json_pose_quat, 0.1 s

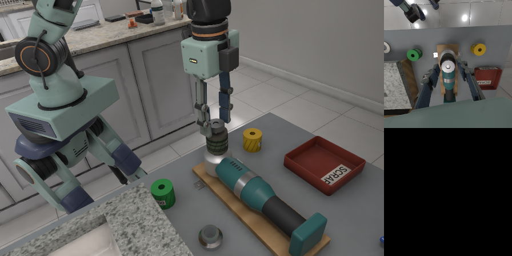R 554 -17 166, -1 2 -100, 31 95 1, 52. Base. Camera 742 -441 476, -42 71 -57, 89 44 -11
{"arm": {"position": [0.554, -0.017, 0.166], "rotation": [0.006, -0.155, -0.988, -0.007], "gripper": 0.052}, "base": [0.000, 0.000, 0.000]}

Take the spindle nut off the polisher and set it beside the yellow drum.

{"arm": {"position": [0.555, -0.017, 0.168], "rotation": [0.003, -0.185, -0.983, -0.004]}}
